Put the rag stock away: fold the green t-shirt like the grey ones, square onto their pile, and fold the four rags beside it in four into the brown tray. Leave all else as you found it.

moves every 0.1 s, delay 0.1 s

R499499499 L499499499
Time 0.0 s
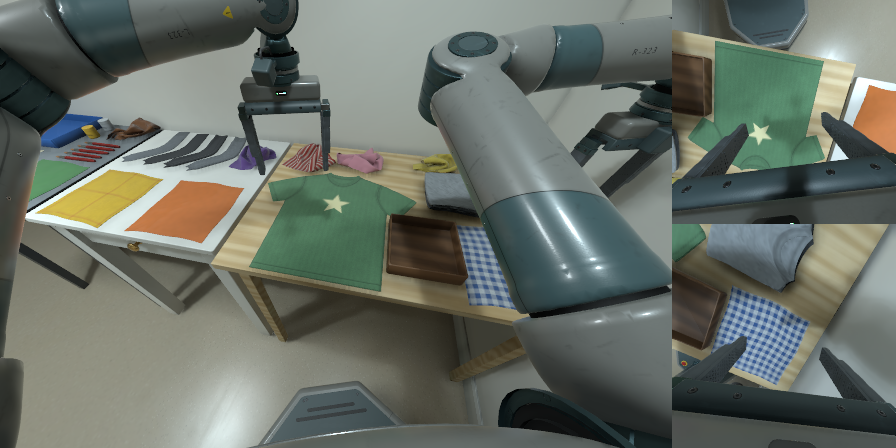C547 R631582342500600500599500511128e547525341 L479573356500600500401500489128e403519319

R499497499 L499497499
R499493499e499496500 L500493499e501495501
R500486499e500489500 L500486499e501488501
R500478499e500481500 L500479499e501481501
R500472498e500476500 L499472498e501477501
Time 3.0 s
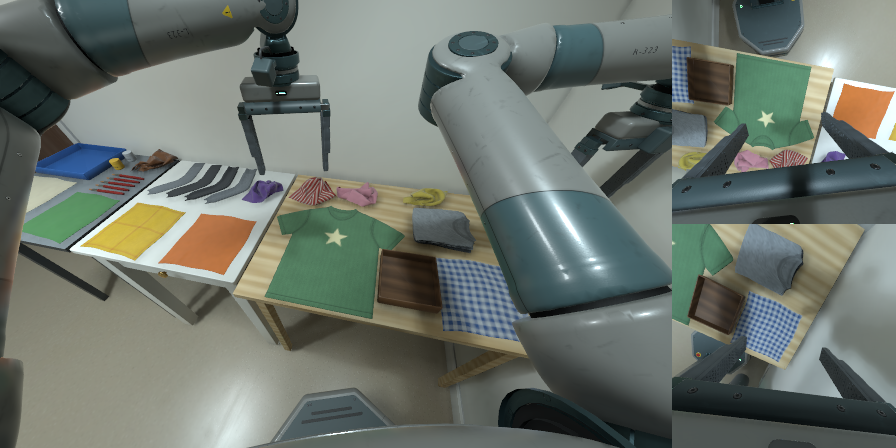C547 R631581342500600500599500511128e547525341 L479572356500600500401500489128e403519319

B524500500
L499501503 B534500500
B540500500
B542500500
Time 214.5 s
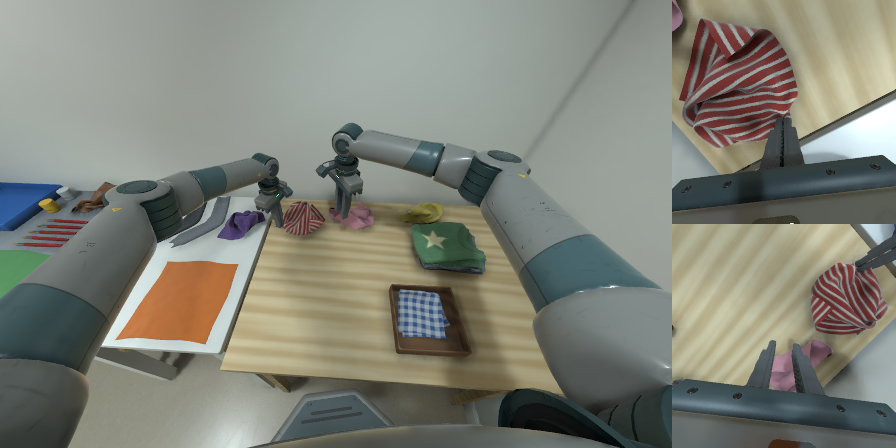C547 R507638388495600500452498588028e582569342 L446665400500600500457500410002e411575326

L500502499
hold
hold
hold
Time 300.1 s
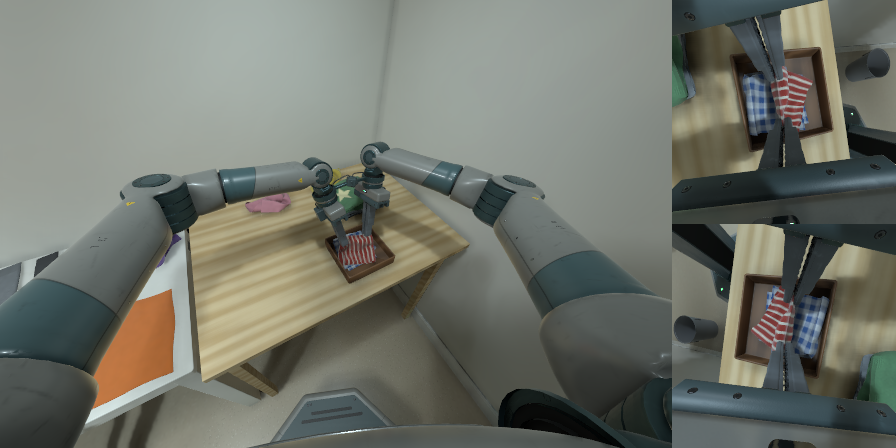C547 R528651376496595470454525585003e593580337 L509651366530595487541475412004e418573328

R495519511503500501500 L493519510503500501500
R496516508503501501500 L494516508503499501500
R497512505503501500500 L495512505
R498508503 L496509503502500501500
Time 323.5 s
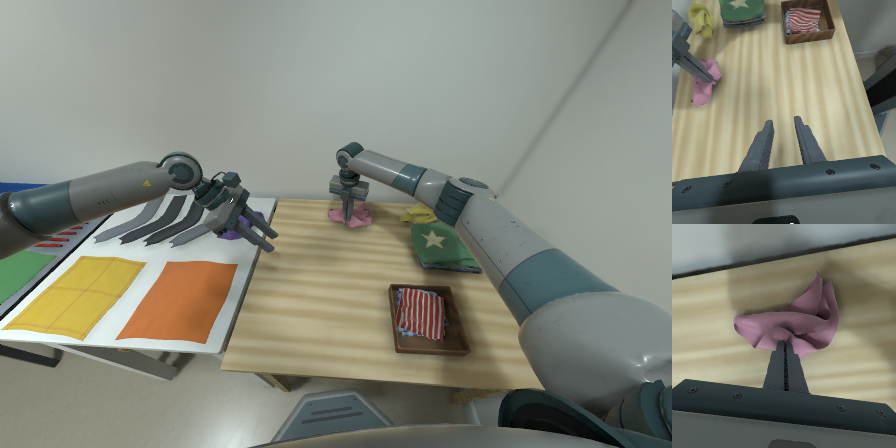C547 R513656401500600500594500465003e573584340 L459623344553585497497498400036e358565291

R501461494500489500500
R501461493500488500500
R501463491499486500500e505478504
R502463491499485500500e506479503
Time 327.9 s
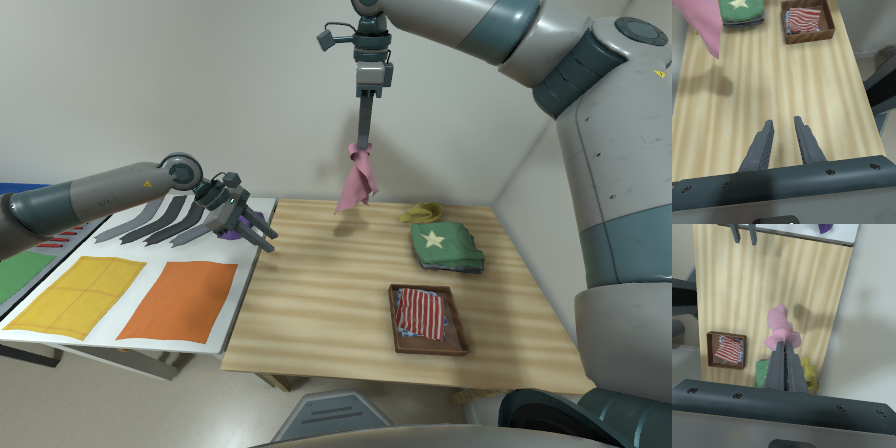C547 R518569377500600499507500600003e590521336 L459624344553585497497498400036e358566291

hold
hold
hold
hold
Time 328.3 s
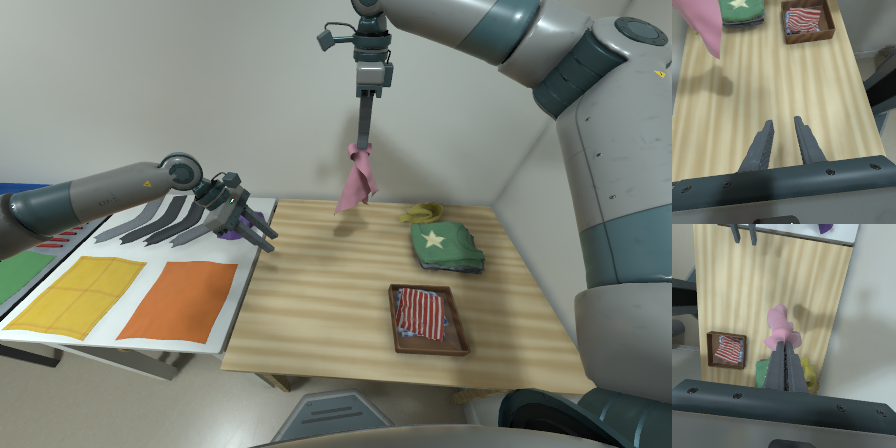C547 R518569377500600499507500600003e590521336 L459624344553585497497498400036e358566291

hold
hold
hold
hold
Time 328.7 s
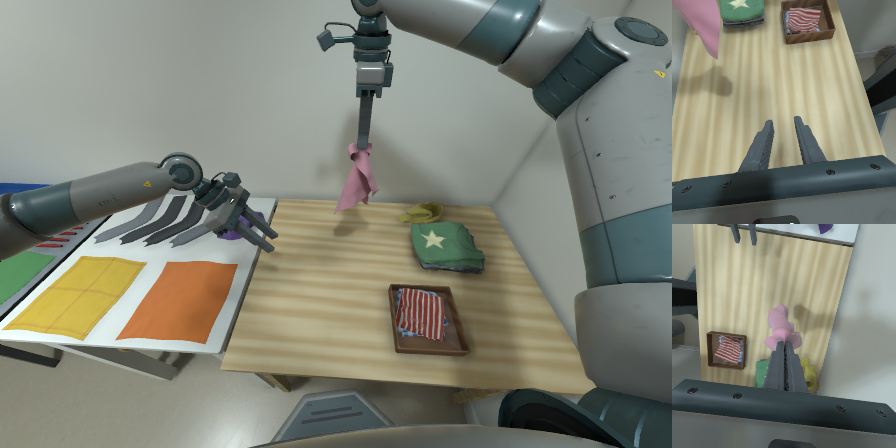C547 R518569377500600499507500600003e590521336 L459624344553585497497498400036e358566291

hold
R498501498 L500499499500500500494
R495503498
R491507497501499500500
R487511497
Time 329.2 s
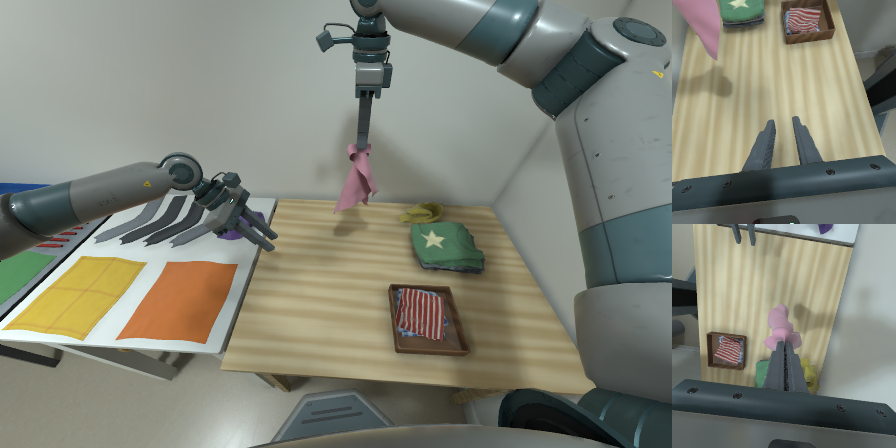C547 R517570377500600499507500600003e590522336 L458624344553585497497498400030e358566291

R482516496 L501499499501501501500
R478520495 L501500499502502502500
R475524495500499501500 L500500499503504503497
R475526494 L499500499503505503500
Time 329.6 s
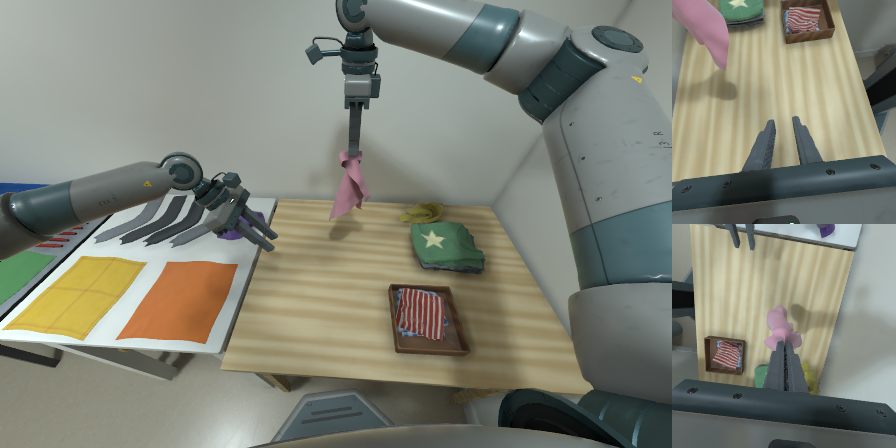C547 R512575376501600500506500600003e586524338 L459624344552585497496499400030e358566292

R476529494 L499500499503506504500
R479529493e485513506 L500500500504506504500
R482531493 L500500500504507505500
R485531492 L499501500505508506500
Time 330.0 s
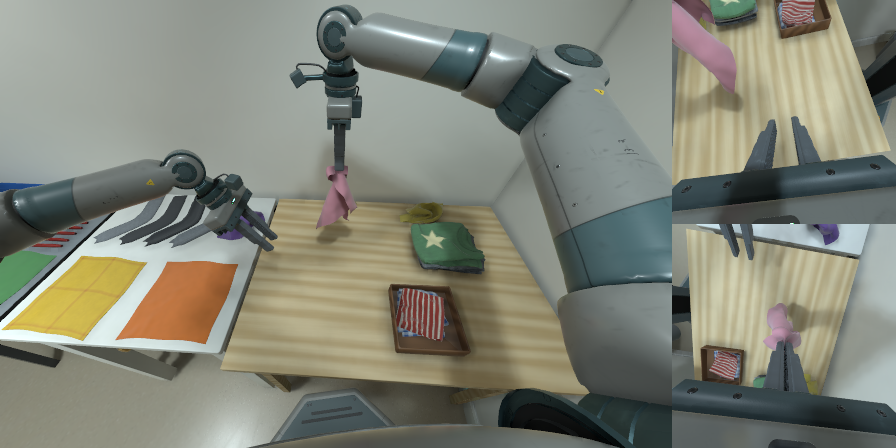C547 R503584375500600500505500600003e581529341 L458624345548587497490502401027e359565293

R488532492 L499501499505508507500
R491533492 L499502500505509507500
R493535492 L498503502506512508500
R495536491 L497505503506515510500
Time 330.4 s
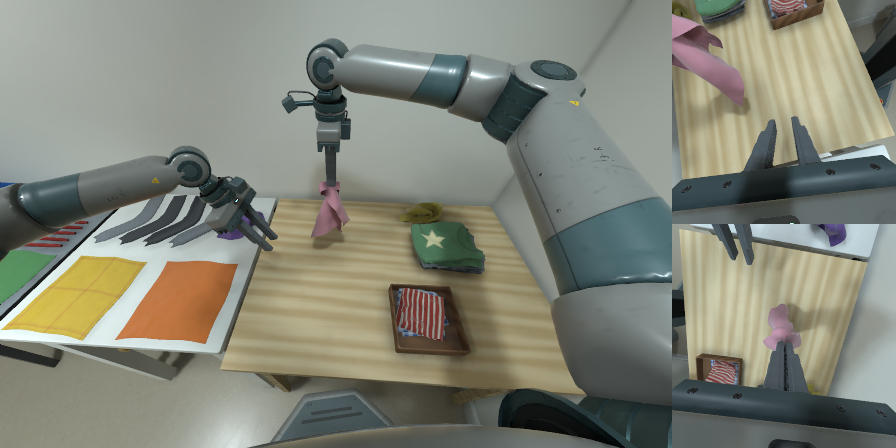C547 R498595372500600500505500600003e578534342 L457625345542591498480507402027e361563295

R497536492 L497506504507516512500
R500534493 L499507504506517512500
R508531495e507518501 L501507505506516512500
R517528496e515516499 L502507505505516511500
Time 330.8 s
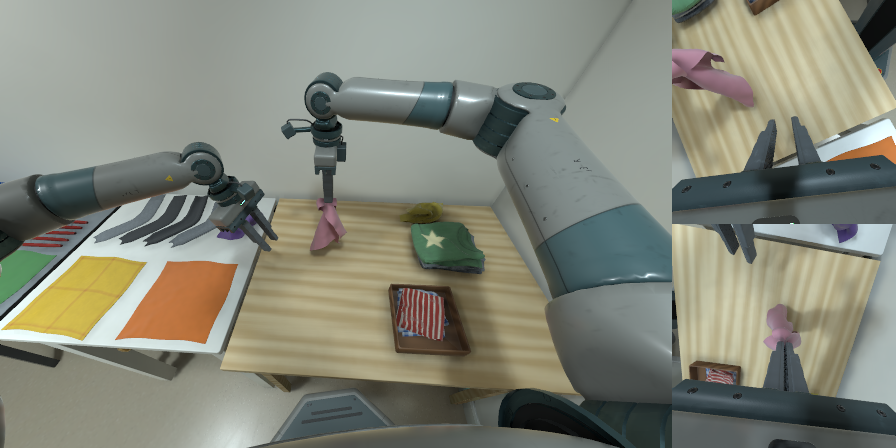C547 R497608370500600500505500600003e578541343 L456627346530595498461510408027e366561300

R527526497e525512496 L503507505504514510500
R534524497e530514495 L504507505503513509500e519495518
R535523497 L506508506503512508500
R534522497 L506509507502511507500
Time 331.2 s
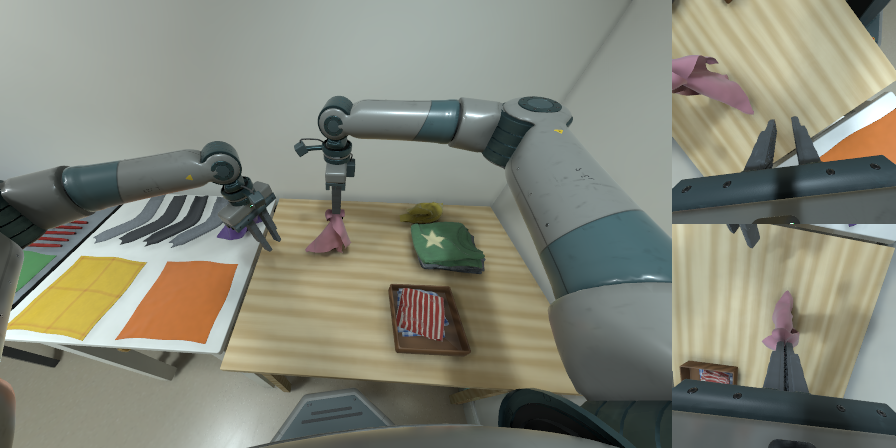C547 R504618369500600500505500600003e585546342 L457630348518598499445509417027e372560306

R532522497 L507510507502509506500
R531521497 L507511507501508506500
R530520497 L509511507501507505500
R528518497 L509511506501506504500
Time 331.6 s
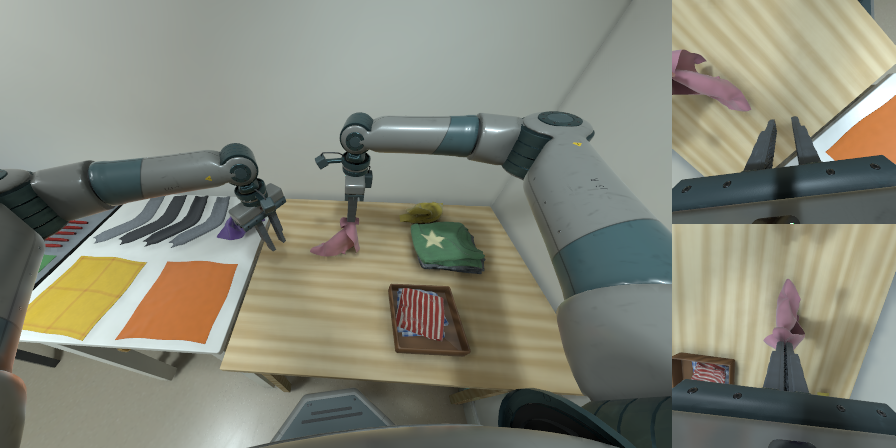C547 R515625368500600500505500600003e595551340 L459633351511599499435506424027e377559311

R525515497 L509510505501505503500
R521511498 L507509504501504502500
R515508498 L506506503
R510506498 L504504502
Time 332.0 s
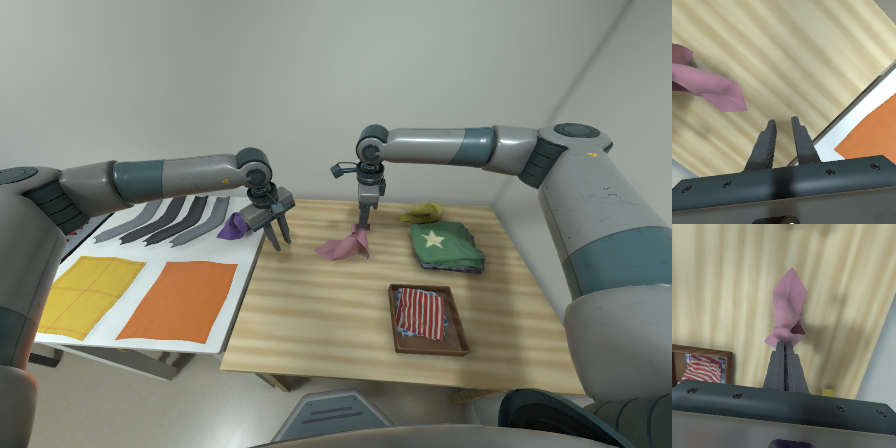C547 R524631368499600500505500600003e603554337 L462637353506600499430504429027e382561314

R505503498
hold
hold
hold
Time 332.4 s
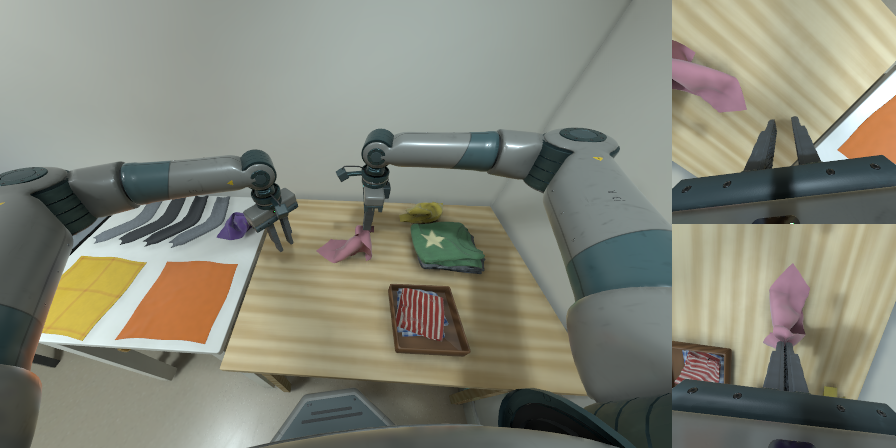C547 R526633368500600500505500600003e605555336 L463638354506600499429504430027e384561315

hold
hold
R499498499 L499499499
hold
hold
R499499499
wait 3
L503499501500500501500
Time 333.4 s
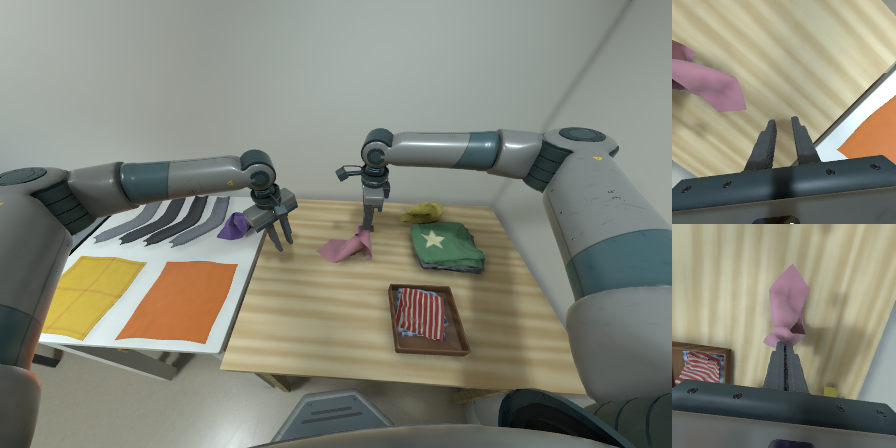C547 R526633368500600500505500600003e605555336 L463638354506600499429504430027e384561315

L507499504500499501500
L513500508500498501500
L518501511500497501500
L524503515501496502500
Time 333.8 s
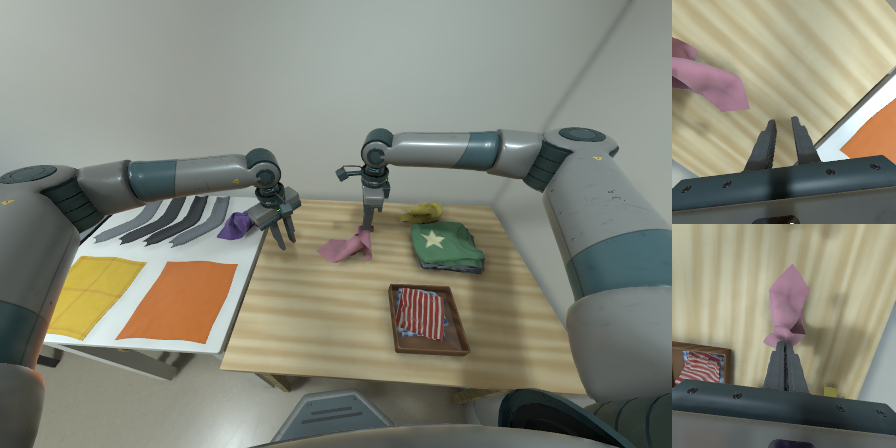C547 R526633368500600500505500600003e605555336 L465639356505600499430503429027e386561317

L528505517501496502500
L531508519501495503500
L532511520500495502500
L531515519500495502500
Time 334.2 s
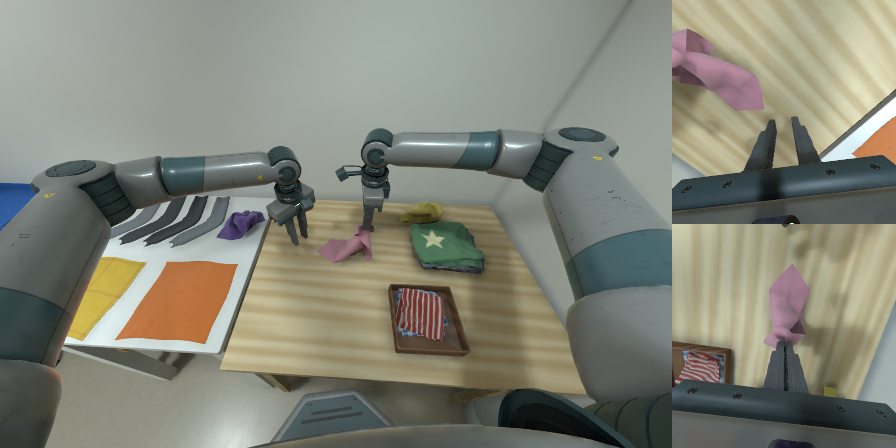C547 R526633368500600500505500600003e605555336 L475641362502600500434501425027e397562322

L528517517501496502500
L524519514501497502500
L521520512501498501500
L518521510501498501500
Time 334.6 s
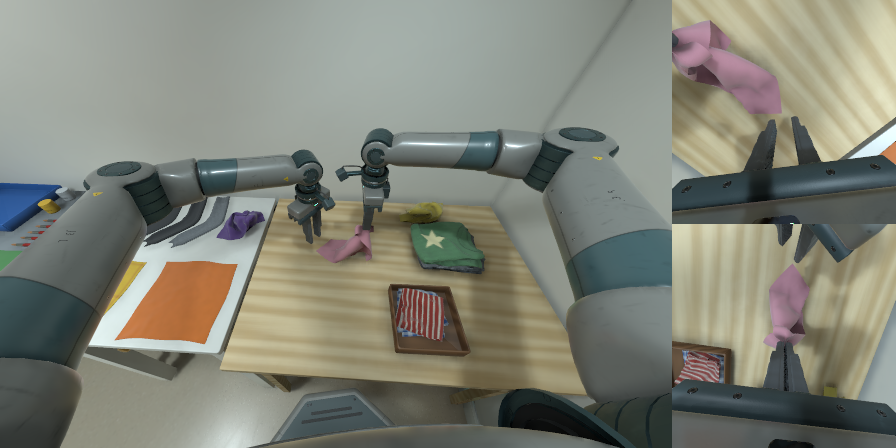C547 R526633368500600500505500600003e604555336 L484647368500600499437499422027e409566327

L515522508
L512524505
L509525503
L506525502
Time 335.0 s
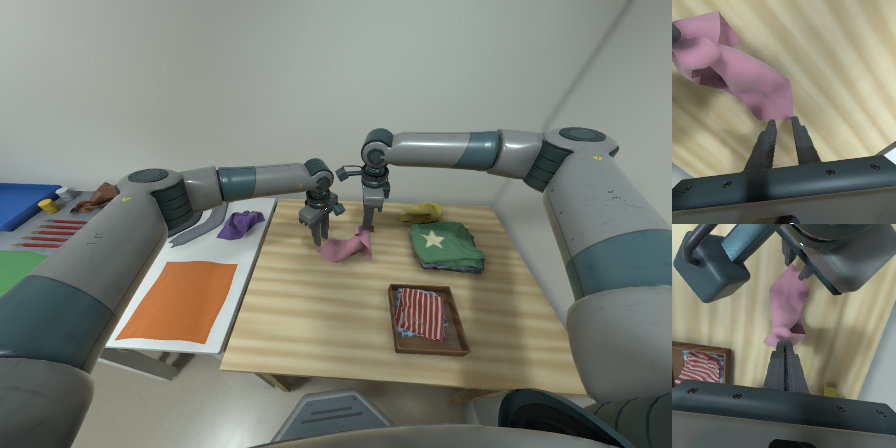C547 R526633368500600500505500600003e604555336 L489655371499600500439499421027e417570328

L504522501
L502517500
L501512499
hold
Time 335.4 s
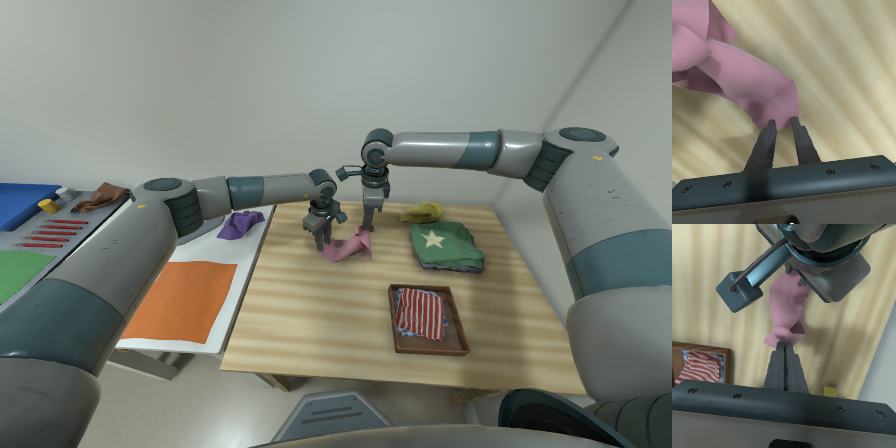C547 R526633368500600500505500600003e604555336 L491663371499600500438499421027e421575328

hold
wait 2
L499500499
L499501499
L499502499
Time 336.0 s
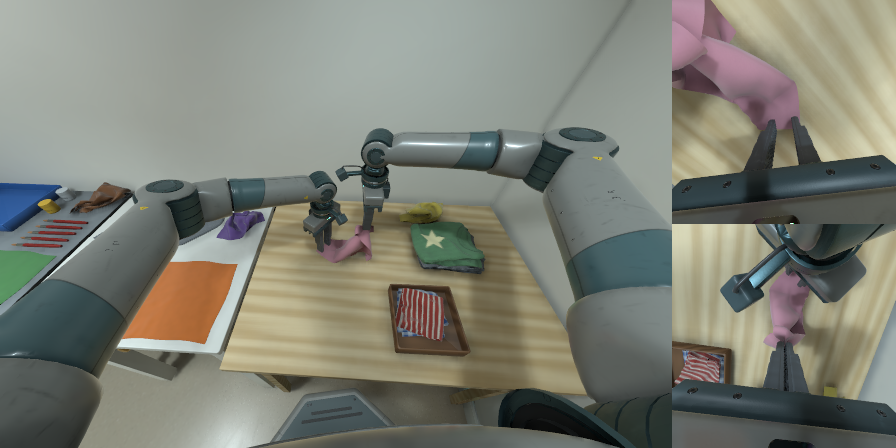C547 R526633368500600500505500600003e604555336 L491664372499600500438500421027e421576328

L500502499
L500502499
L500502499
L499502498
